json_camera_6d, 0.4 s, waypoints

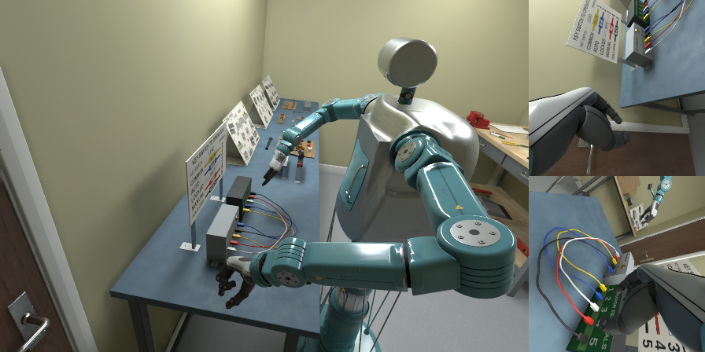R 9 19 1263, -51 72 47, -27 38 -88, 33, tips 15 14 124, 15 80 125, 6 44 74. L -87 275 650, -46 85 25, 56 49 -66, 9, tips 15 -29 124, 16 -65 125, 6 -43 74. Base. Camera 770, 8 -88 -48
{"right": {"position": [0.009, 0.019, 1.263], "rotation": [0.817, 0.577, -0.007, -0.274, 0.377, -0.885], "gripper": 0.033, "thumb": [0.015, 0.014, 0.124], "index": [0.015, 0.080, 0.125], "middle": [0.006, 0.044, 0.074]}, "left": {"position": [-0.087, 0.275, 0.650], "rotation": [0.688, 0.168, 0.706, 0.561, 0.494, -0.664], "gripper": 0.009, "thumb": [0.015, -0.029, 0.124], "index": [0.016, -0.065, 0.125], "middle": [0.006, -0.043, 0.074]}, "base": [0.000, 0.000, 0.000]}

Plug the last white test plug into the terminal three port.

{"right": {"position": [0.037, -0.037, 1.288], "rotation": [0.804, 0.592, -0.051, -0.324, 0.365, -0.873], "gripper": 0.034, "thumb": [0.015, 0.014, 0.124], "index": [0.015, 0.080, 0.125], "middle": [0.006, 0.044, 0.074]}, "left": {"position": [-0.087, 0.276, 0.651], "rotation": [0.697, 0.172, 0.696, 0.551, 0.493, -0.673], "gripper": 0.010, "thumb": [0.016, -0.029, 0.124], "index": [0.016, -0.064, 0.125], "middle": [0.006, -0.043, 0.074]}, "base": [0.000, -0.001, 0.000]}
